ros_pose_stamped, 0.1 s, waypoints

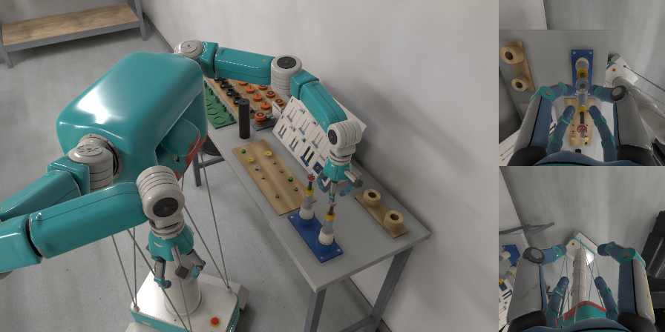R 309 -402 437, 0 0 -100, -100 8 0, 62, tips 0 -38 123, 38 0 123, 0 38 123, -38 0 123. L 565 74 267, 0 0 -100, 0 -100 0, 34, tips 0 24 124, 24 0 123, 0 -24 124, -24 0 123. Base. Camera 592 -782 1120, -24 70 -67, 95 31 -1
right_pose: {position: {x: 0.3086, y: -0.4023, z: 0.4368}, orientation: {x: -0.677, y: 0.736, z: -0.001, w: 0.001}}
right_gripper: {position: 0.0625}
right_thumb: {thumb_x: 0.0000, thumb_y: -0.0380, thumb_z: 0.1230}
right_index: {index_x: 0.0381, index_y: 0.0000, index_z: 0.1231}
right_middle: {middle_x: 0.0000, middle_y: 0.0379, middle_z: 0.1231}
right_ring: {ring_x: -0.0383, ring_y: 0.0000, ring_z: 0.1233}
left_pose: {position: {x: 0.5648, y: 0.0737, z: 0.2673}, orientation: {x: 1.000, y: -0.002, z: 0.002, w: 0.000}}
left_gripper: {position: 0.0344}
left_thumb: {thumb_x: 0.0000, thumb_y: 0.0241, thumb_z: 0.1235}
left_index: {index_x: 0.0240, index_y: 0.0000, index_z: 0.1234}
left_middle: {middle_x: 0.0000, middle_y: -0.0238, middle_z: 0.1235}
left_ring: {ring_x: -0.0240, ring_y: 0.0000, ring_z: 0.1231}
base: {forward: 0.0000, left: 0.0000, turn_left: 0.000}

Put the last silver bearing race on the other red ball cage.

right_pose: {position: {x: 0.3082, y: -0.4015, z: 0.4372}, orientation: {x: -0.677, y: 0.736, z: -0.001, w: -0.002}}
right_gripper: {position: 0.0622}
right_thumb: {thumb_x: 0.0000, thumb_y: -0.0377, thumb_z: 0.1230}
right_index: {index_x: 0.0386, index_y: 0.0000, index_z: 0.1230}
right_middle: {middle_x: 0.0000, middle_y: 0.0386, middle_z: 0.1231}
right_ring: {ring_x: -0.0385, ring_y: 0.0000, ring_z: 0.1232}
left_pose: {position: {x: 0.5225, y: 0.1162, z: 0.2852}, orientation: {x: 1.000, y: -0.011, z: 0.003, w: 0.000}}
left_gripper: {position: 0.0356}
left_index: {index_x: 0.0234, index_y: 0.0000, index_z: 0.1234}
left_middle: {middle_x: 0.0000, middle_y: -0.0236, middle_z: 0.1235}
left_ring: {ring_x: -0.0234, ring_y: 0.0000, ring_z: 0.1231}
base: {forward: 0.0000, left: 0.0001, turn_left: -0.001}
